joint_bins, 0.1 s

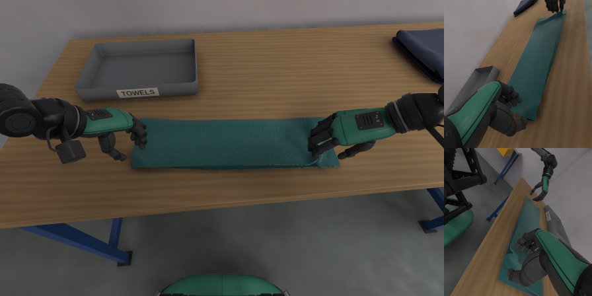R joints 34 81 -36 116 111 -58 -70, 418 -246 49, 15 5 -99, 5 100 6, 45, tips 15 16 124, 21 77 125, 4 77 125, -12 77 121, -27 79 110. L joints 17 69 -17 129 67 -60 2, 431 211 49, 0 0 -100, -76 65 0, 33, tips 15 -23 124, 21 -71 126, 4 -71 125, -12 -71 121, -28 -73 109. Torso joints 210. Base. Head 0 45. Camera 151 0 448, 58 0 -81, 0 -100 0

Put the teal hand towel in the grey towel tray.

128 128 129 128 130 128 127 121 128 128 128 128 128 128 128 128 128 128 128 128 128 128 128 136 122 122 126 129 122 123 91 128 128 128 128 127 128 128 127 128 128 127 128 128 128 128 128 128 128 128 128 128
